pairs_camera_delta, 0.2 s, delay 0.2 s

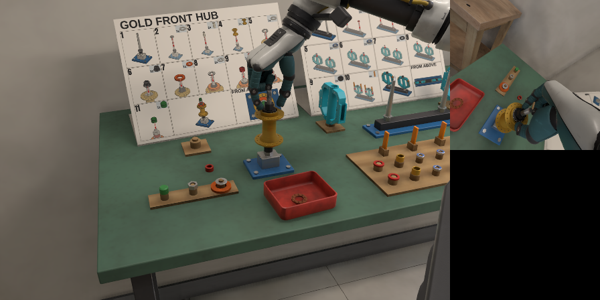R 87 -93 792, 4 86 50, -96 18 -22, 14, tips 15 26 124, 15 68 125, 7 43 73, -10 40 66, -22 39 59. Base. Camera 458, -4 -87 -50

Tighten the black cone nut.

position x=-3 y=-1 z=-1 rotation rx=-1.7 ry=-32.9 rz=-18.4 grip=+1 thumb thumb_x=+0 thumb_y=+0 thumb_z=+0 index index_x=+0 index_y=+0 index_z=+0 middle middle_x=-1 middle_y=+1 middle_z=+1 ring ring_x=+0 ring_y=+0 ring_z=+0 little little_x=+0 little_y=+0 little_z=+0 | base forward=+0 left=+0 turn_left=+0.0
